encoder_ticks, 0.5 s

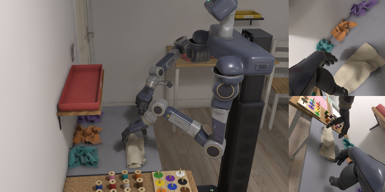R joints 81 79 -119 119 76 -27 -27, 380 -179 113, 19 3 -98, 47 88 12, 40, tips 14 19 124, 24 74 125, 6 74 125, -10 40 66, -22 39 60. L joints -20 6 -6 109 -6 -78 10, 439 47 79, 1 0 -100, -97 26 -1, 84, tips 15 2 125, 21 -96 125, 4 -96 125, -12 -97 121, -28 -98 106. Torso joints 580. Base. Camera 508 1289 942, -8 -89 -44, -100 9 0
2974,2950,698,3406,2910,1737,1740,40,14,19,124,24,74,125,6,74,125,-10,40,66,-22,39,60,1824,2118,1977,3288,1976,1161,2167,84,15,2,125,21,-96,125,4,-96,125,-12,-97,121,-28,-98,106,580,0,0,2048

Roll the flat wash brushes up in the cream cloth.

3016,2957,702,3395,2973,1747,1723,40,15,19,124,24,74,125,6,74,125,-10,40,66,-21,39,59,1765,2156,1943,3190,1832,1167,2414,84,15,3,125,21,-96,125,4,-96,125,-12,-97,121,-28,-98,106,580,0,0,2048
